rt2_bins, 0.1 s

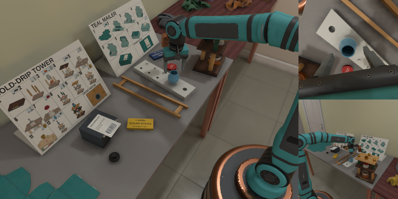R 652 -53 109, -1 0 -100, 64 77 0, 78. Camera 210 736 821, 42 -55 -72, -80 -60 0

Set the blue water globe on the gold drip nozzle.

0 128 128 120 128 128 128 75
